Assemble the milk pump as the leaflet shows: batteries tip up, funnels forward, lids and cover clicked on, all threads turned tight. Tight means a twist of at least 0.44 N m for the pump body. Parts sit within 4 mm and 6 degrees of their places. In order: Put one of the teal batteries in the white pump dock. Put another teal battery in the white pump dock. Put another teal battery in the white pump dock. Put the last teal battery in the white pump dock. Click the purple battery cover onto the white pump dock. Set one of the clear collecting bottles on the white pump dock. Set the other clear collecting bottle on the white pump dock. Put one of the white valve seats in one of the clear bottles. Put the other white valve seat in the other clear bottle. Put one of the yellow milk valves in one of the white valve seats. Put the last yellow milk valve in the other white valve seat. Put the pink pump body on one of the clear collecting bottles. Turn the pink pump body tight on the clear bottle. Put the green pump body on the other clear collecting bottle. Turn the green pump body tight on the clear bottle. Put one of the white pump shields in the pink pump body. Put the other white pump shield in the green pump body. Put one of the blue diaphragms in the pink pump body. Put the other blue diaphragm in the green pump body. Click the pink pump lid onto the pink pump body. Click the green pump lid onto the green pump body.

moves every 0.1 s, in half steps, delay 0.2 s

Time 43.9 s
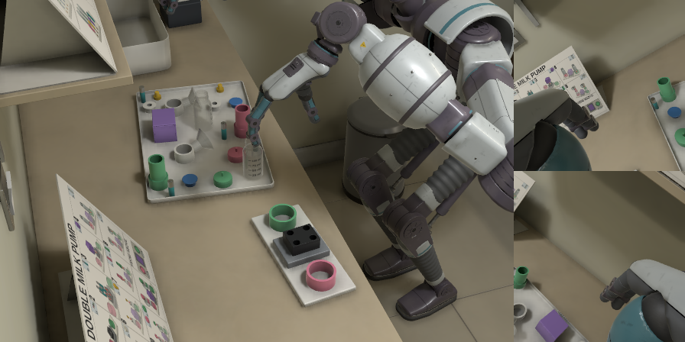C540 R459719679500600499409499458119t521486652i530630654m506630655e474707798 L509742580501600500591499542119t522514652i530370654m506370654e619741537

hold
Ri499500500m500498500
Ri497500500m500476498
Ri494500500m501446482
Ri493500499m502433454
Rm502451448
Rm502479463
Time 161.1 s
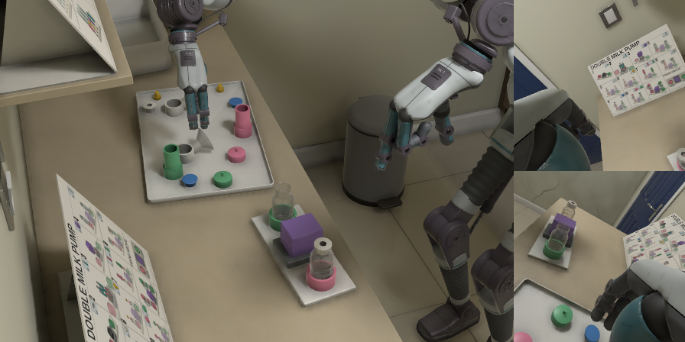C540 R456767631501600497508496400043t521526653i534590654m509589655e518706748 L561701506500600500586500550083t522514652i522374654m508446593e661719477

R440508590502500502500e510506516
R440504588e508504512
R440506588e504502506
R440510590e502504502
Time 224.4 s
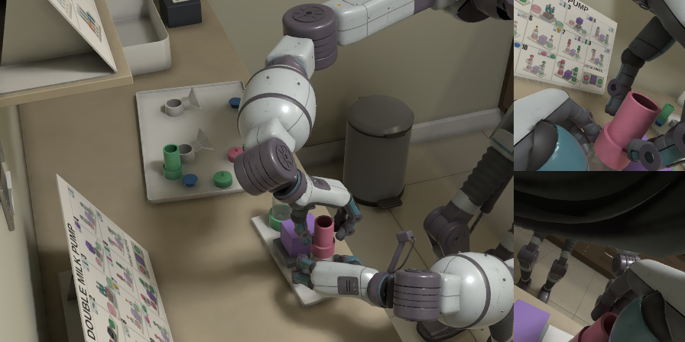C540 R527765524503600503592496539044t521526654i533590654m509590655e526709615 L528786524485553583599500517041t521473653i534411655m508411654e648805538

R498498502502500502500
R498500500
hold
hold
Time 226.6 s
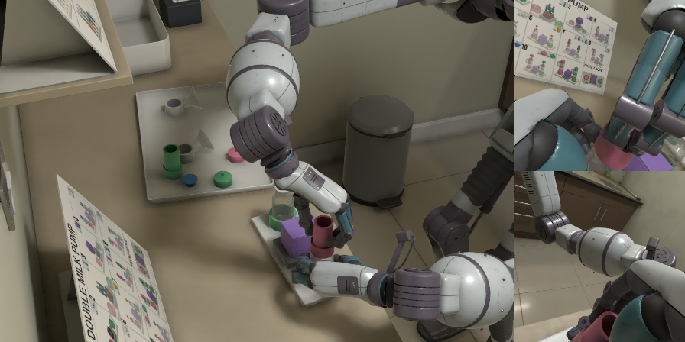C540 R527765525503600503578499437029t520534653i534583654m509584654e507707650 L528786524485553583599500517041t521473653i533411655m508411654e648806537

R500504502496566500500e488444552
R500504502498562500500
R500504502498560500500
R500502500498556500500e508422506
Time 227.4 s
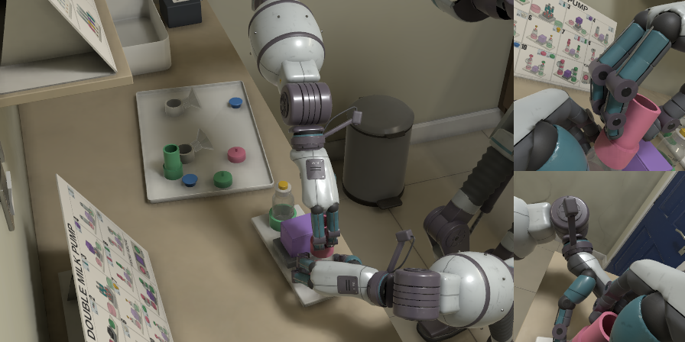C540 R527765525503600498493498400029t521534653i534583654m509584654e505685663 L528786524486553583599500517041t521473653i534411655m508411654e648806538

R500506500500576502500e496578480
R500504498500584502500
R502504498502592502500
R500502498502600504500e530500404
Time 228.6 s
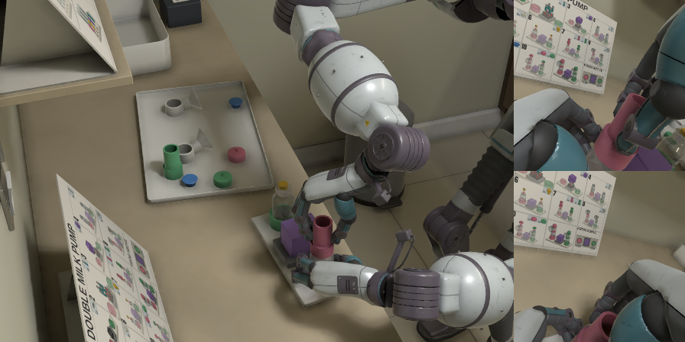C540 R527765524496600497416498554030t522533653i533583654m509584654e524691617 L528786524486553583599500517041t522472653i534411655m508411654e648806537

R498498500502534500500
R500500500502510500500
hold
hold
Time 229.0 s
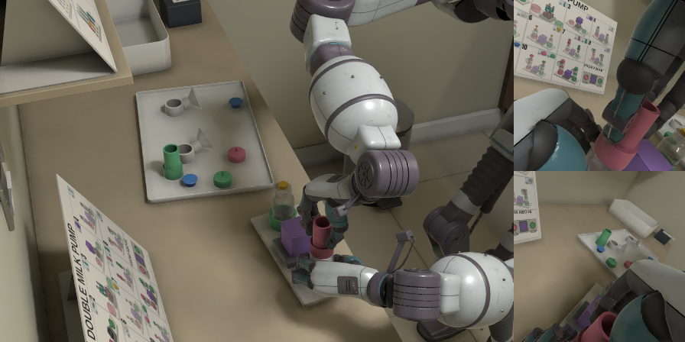C540 R527766524496600500443498582029t521533653i533583654m509584654e529693611 L528786524486553583599500517041t522473653i534411655m508411654e648806537

Rt502509498i499496499m500496499
Rt500502500i500499500m500499500
Rt500499500i500501500m500501500
hold
Ri500501500m500501500
R500500500t500499500i500501500m500501500
Rt500497500i500504500m500504500
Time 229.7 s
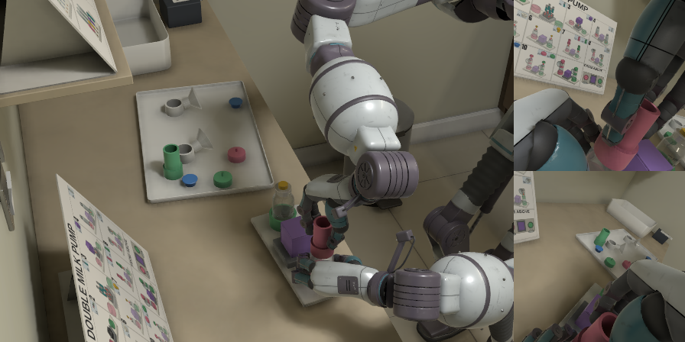C540 R527766524496600500443497582034t521531653i534584654m509585655e529693611 L528786524485553583599500517041t521473653i534411655m508411654e648806537

Rt501494500i500506500m500505500
Rt501494500
Rt501497500
hold
Rt500501500
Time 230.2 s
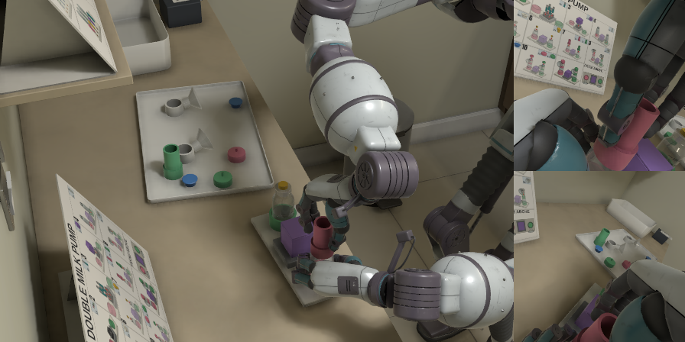C540 R527766524496600500443497582045t521525653i534590654m509590655e529693611 L528786524485553583599500517041t521473653i534411655m508411654e648806537

R500500500500492500500
R500502502500468500500e484502518
R500500502500440500500
R500500504500416500500e464460556
R500498504500402498500
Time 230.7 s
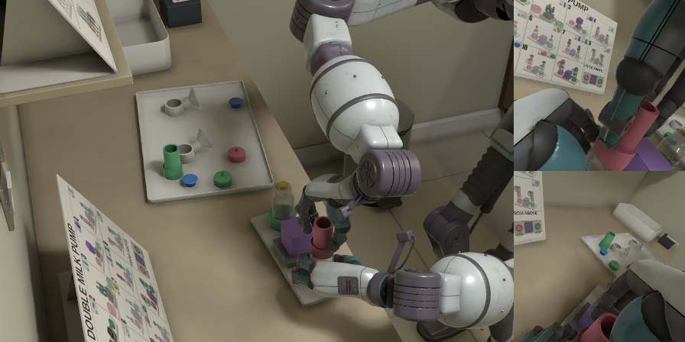C540 R527766524496600500430497572044t521526653i534590654m509590655e526692615 L528786524485553583599500517041t521473653i534411655m508411654e648806537

R500500506500396498500
R498502504498392498500
R498502504498390496500
R498500504498392496500e450496612
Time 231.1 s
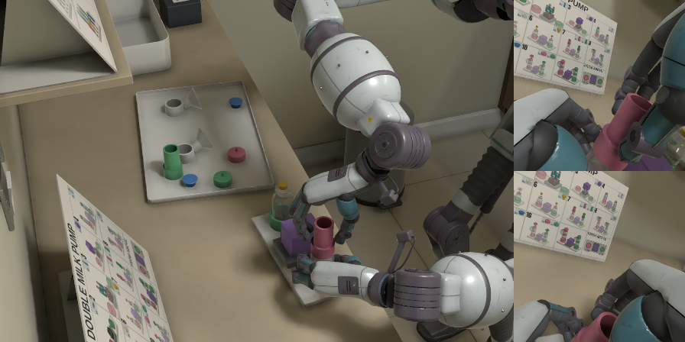C540 R528766525496600498400497506044t521526653i534590654m509590655e516685632 L528786524485553583599500517041t521473653i534411655m508411654e648806538

R498500502498396496500e458496608
R498500502496400496500
R496500500496412496500e474510580
R496502502498424496500
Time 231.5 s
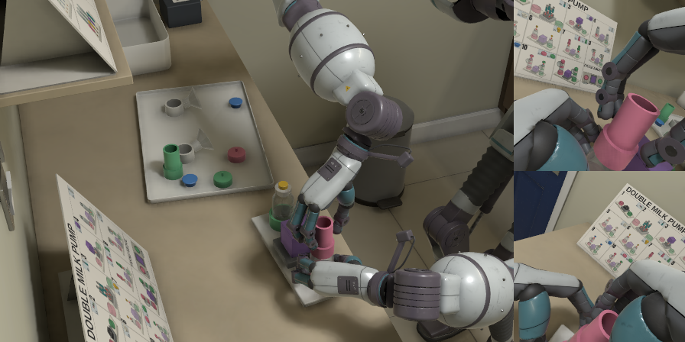C540 R527766525499600498426498433044t521526653i534590654m509590655e507685653 L528786524485553583599500517041t521473653i534411655m508411654e648806537

R498500500498432496500
R498502498498436496500
R496500498498442496500e494516516
R496500498498444496500
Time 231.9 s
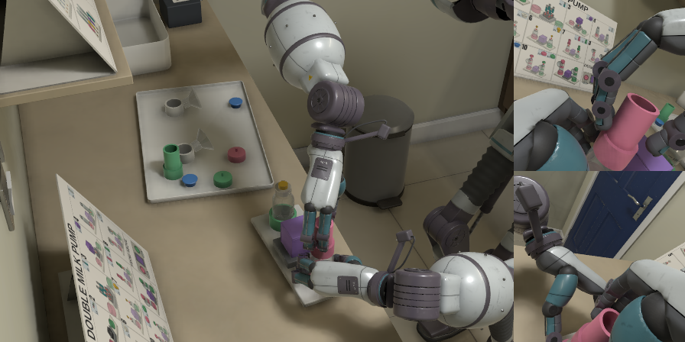C540 R527766525501600497474498403044t521526653i534590654m509590655e505687662 L528786524485553583599500517041t521473653i534411655m508411654e648806537

R498498498498444496500e492558506
R498500498500442496500
R498502498500440496500
R498500496500440498500
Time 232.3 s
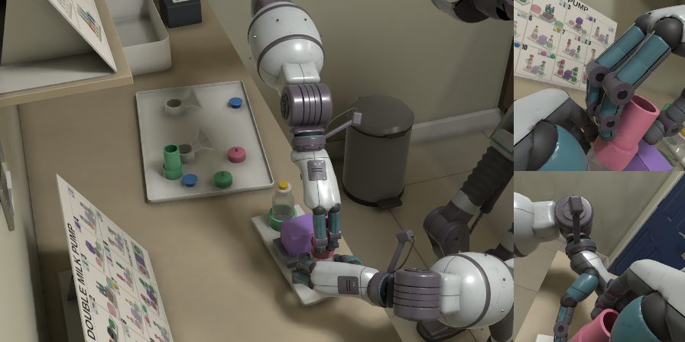C540 R527766525503600498517497401044t521526653i534590654m509590655e504697663 L528786524485553583599500517041t521473653i534411655m508411654e648806537

R498500498502438498500
R500500498502426498500e518548438 Li498519495
R500502496502416498500
R500500494502408498500e538524396
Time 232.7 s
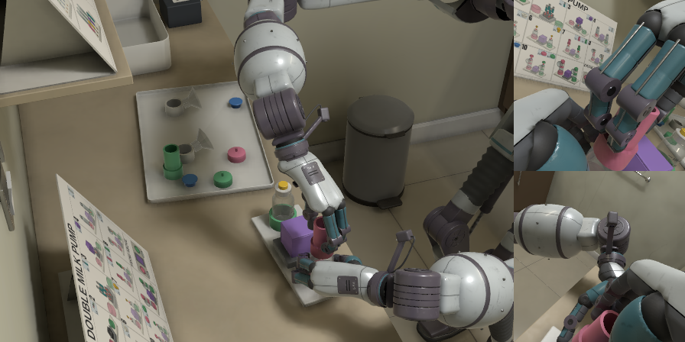C540 R526766525504600500559497420044t521526653i534590654m509590655e505709655 L528786524485553583599500517041t521473653i534411655m508411654e648806537

R500500494502398498500
R502498494502392500500e564494364
R504500496504390500500
R502496496504392502500e580474374
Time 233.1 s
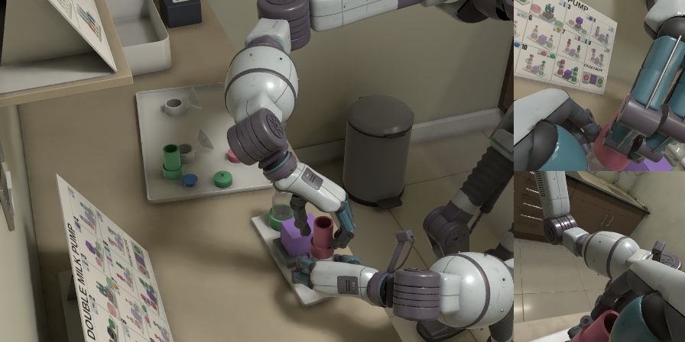C540 R526766525504600501598496479044t521526653i534590654m509590655e515713631 L528786524485553583599500517041t521473653i534411655m508411654e648806537

R502498496504394502500e580466390
R504496498504404504500e568442412
R504498498504418504500e558422436
R500496500502428502500e550414452
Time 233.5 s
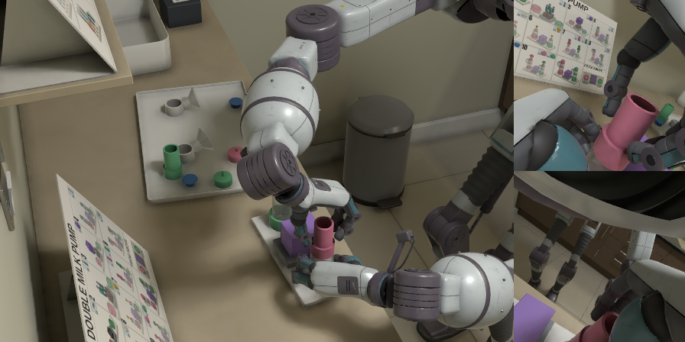C540 R527766524502600503583497555044t521526653i534590654m509590655e530706609 L528786524485553583599500517041t521473653i534411655m508411654e648806537

R500496502502432502500e538434466
R498496502502434502500e526454480
R500500500502450502500
R500500500502476502500
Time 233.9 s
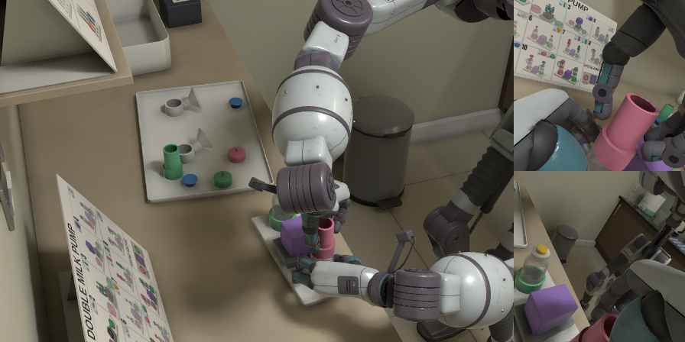C540 R527766524499600503542497591044t521526653i534590654m509590655e538692602 L528786524485553583599500517041t521473653i534411655m508411654e648806538

hold
hold
hold
Rt500503500i500497500m500496500
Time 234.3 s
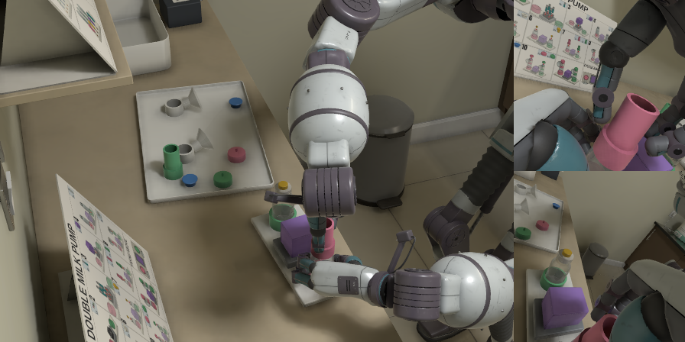C540 R527766524498600504526497596044t521526653i534590654m509590655e539691601 L528786524485553583599500517041t521473653i534411655m508411654e648806537

Rt500505500i500494500m500495500
Ri500491500m500495500
Rt500504500i500496500m500495500
Rt500499500i500496500m500495500
Rt500503499i500500499m500499499
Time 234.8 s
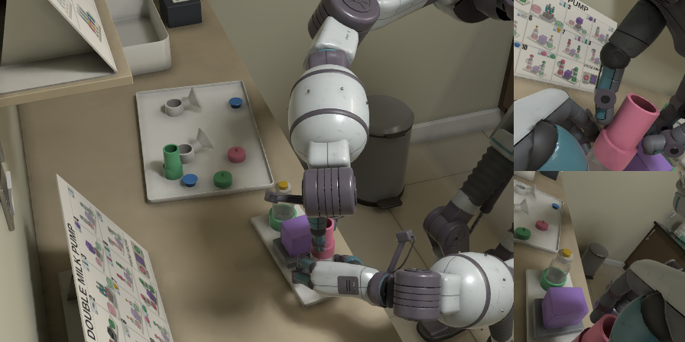C540 R527766524498600504527497596034t522530653i534583655m509585655e539691601 L528786524485553583599500517041t521473653i534411655m508411654e648806537

Rt500507498i500498499m500498498
Rt501511498i499498499m500498498
R498500500498514500500
R500498498498538500500i499496500m499496499
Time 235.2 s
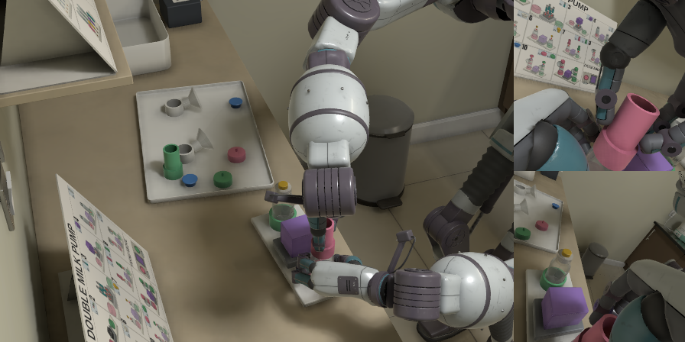C540 R527766524498600504527497596032t522531653i534582654m509584654e539691601 L528786524485553583599500517041t521473653i534411655m508411654e648806537

R498500500500564500500t501507499
R498502500500586500500t501508499m500495499e462564532
R496502500500598500500t501509499i500495499m500494499
R494504504500604500500t501511498
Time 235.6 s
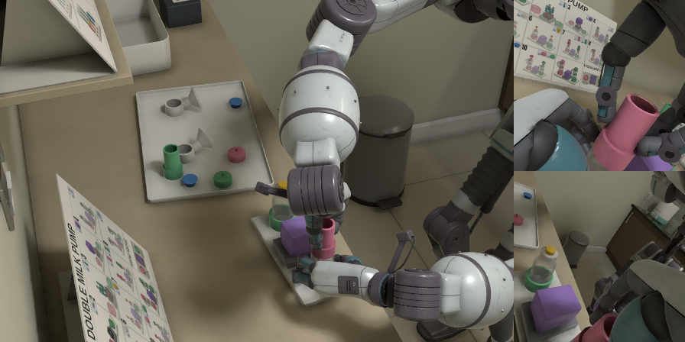C540 R527766524498600504558497581031t521532653i533582654m509584654e534698605 L528786524485553583599500517041t521473653i534411655m508411654e648806537

R496502504498604500500t501512497i499494498m500493498
R498504504498604500500t501512497
R496504504498604498500t502512497e424506622
R496504504496604498500
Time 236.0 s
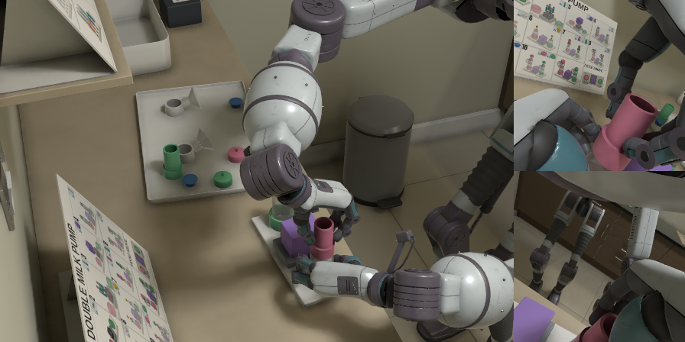C540 R527766524501600505598498518030t521533653i534582654m509584654e520704623 L528786524485553583599500517041t521473653i534411655m508411654e648806537

R498504504496604500500e440482628
R498504504496602500500
R498504504496594500500e468448598
R500504504496584500500
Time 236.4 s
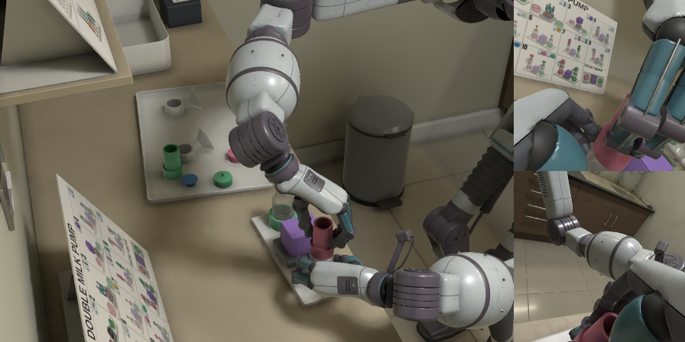C540 R527766525503600503583499444030t522533653i534582654m509584654e508700648 L527786524486553583599500517041t521473653i534411655m508411654e648805537

R500504502496576500500
R500504502498568500500e506402526
R498504502498560502500
R498504502498548502500
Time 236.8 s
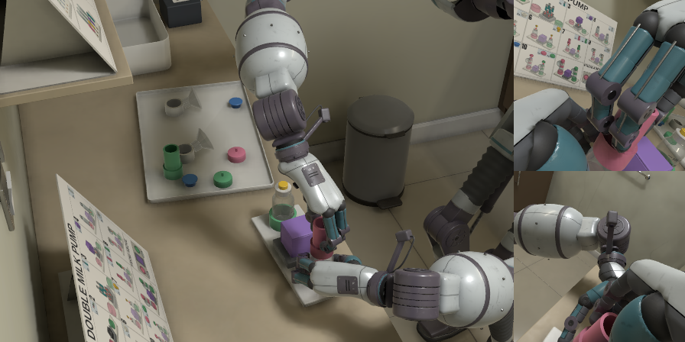C540 R527766525505600499536498407030t522533653i534582654m509584654e506682658 L528786524486553583599500517041t521473653i534411655m508411654e648806537

R498504502498526502500
R498504502500508502500
hold
R496504502500500500500
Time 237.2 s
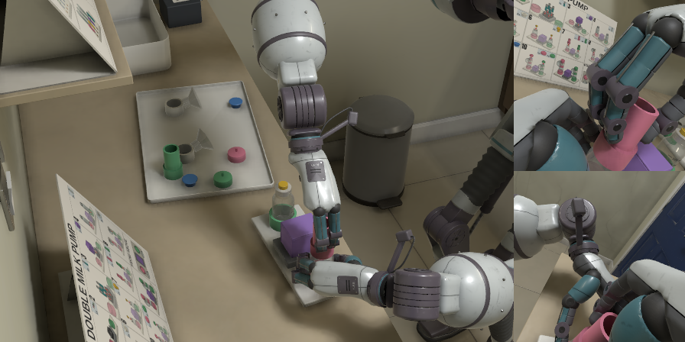C540 R527766525504600497509497400030t522533653i534582654m509584654e511668657 L528786524486553583599500517041t522472653i534411655m508411654e648806537

R500500500
hold
hold
hold
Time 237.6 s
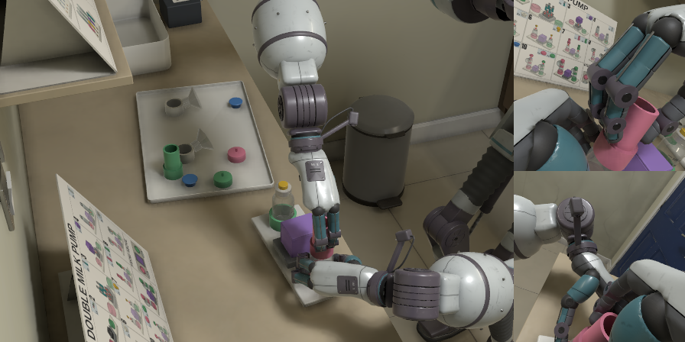C540 R527766525504600497508497400030t522533653i534582654m509584654e511668657 L528786524486553583599500517041t522473653i534411655m508411654e648806537

hold
R500500500
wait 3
Rt500508498i500496499m499495498
Rt500502500i500499500m500499500
Rt500499500i500501500m500501500
hold
Rt500499500i500501500m500501500
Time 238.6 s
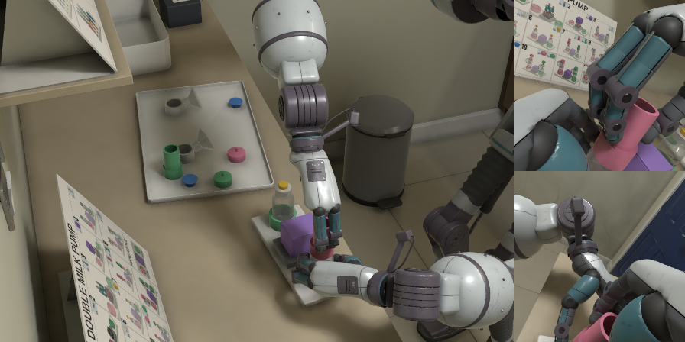C540 R527766525504600497508497400032t522531653i534583654m509585655e511668657 L528786524486553583599500517041t522473653i534411655m508411654e648806537

Rt500499500i500501500m500501500
Rt500496500i500504500m500504500
Rt500495500i499506500m500506500
Ri499506500m500504500
Rt499498500i500503500
R500500500500494500500
